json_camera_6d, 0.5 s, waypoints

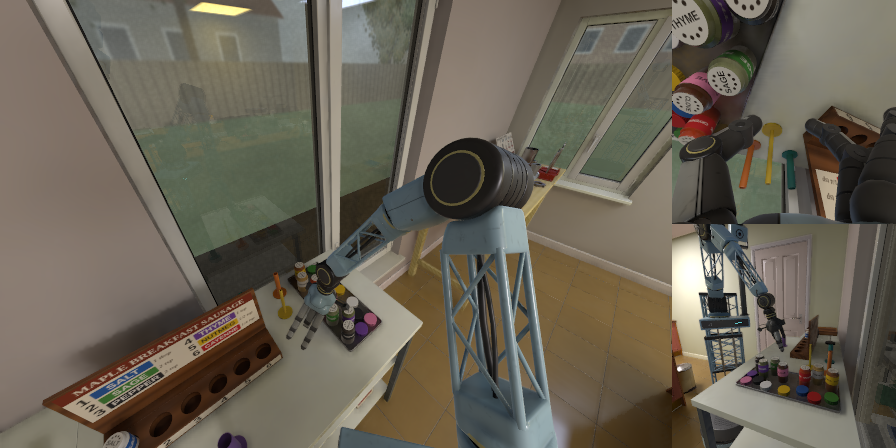R -84 346 868, -27 73 62, -42 49 -76, 59, tips 0 -42 175, 30 125 157, 0 40 178, -30 124 158. Base. Camera 928, 0 -82 -57
{"arm": {"position": [-0.084, 0.346, 0.868], "rotation": [0.865, 0.471, -0.176, -0.423, 0.492, -0.761], "gripper": 0.059, "thumb": [0.000, -0.042, 0.175], "index": [0.030, 0.125, 0.157], "middle": [0.000, 0.040, 0.178], "ring": [-0.030, 0.124, 0.158]}, "base": [0.000, 0.000, 0.000]}

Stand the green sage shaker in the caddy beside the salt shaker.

{"arm": {"position": [-0.014, 0.330, 0.925], "rotation": [0.869, 0.448, -0.213, -0.437, 0.488, -0.756], "gripper": 0.059, "thumb": [0.000, -0.042, 0.175], "index": [0.030, 0.125, 0.156], "middle": [0.000, 0.040, 0.178], "ring": [-0.030, 0.124, 0.158]}, "base": [0.000, 0.000, 0.000]}
